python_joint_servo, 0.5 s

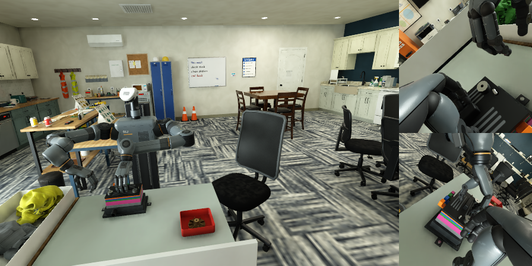R joints 69 69 -54 92 120 -78 -53, 583 -195 956, -1 -2 -100, 0 100 -2, 37, tips 17 20 123, 26 73 125, 6 74 125, -15 74 121. L joints 76 44 -74 116 46 -81 84, 559 -34 922, 3 0 -100, -99 13 -3, 42, tips 17 -15 123, 26 -74 125, 6 -73 125, -15 -74 121. Torso joints 560. Base. Camera 1587 236 1491, -95 14 -28, 15 99 -4
right.servo_j([1.200, 1.198, -0.934, 1.602, 2.098, -1.356, -0.926])
right.gripper.move(0.037)
right.move_thumb(0.017, 0.020, 0.123)
right.move_index(0.026, 0.073, 0.125)
right.move_middle(0.006, 0.074, 0.125)
right.move_ring(-0.015, 0.074, 0.121)
left.servo_j([1.335, 0.767, -1.291, 2.026, 0.798, -1.412, 1.460])
left.gripper.move(0.042)
left.move_thumb(0.017, -0.015, 0.123)
left.move_index(0.026, -0.074, 0.125)
left.move_middle(0.006, -0.073, 0.125)
left.move_ring(-0.015, -0.074, 0.121)
torso.move(0.560)
base.move(0.000, 0.000, 0.000)

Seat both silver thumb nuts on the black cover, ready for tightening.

right.servo_j([1.206, 1.187, -0.936, 1.609, 2.090, -1.350, -0.908])
right.move_thumb(0.017, 0.020, 0.124)
left.servo_j([1.347, 0.823, -1.235, 2.045, 0.872, -1.353, 1.317])
left.gripper.move(0.038)
left.move_thumb(0.017, -0.019, 0.124)
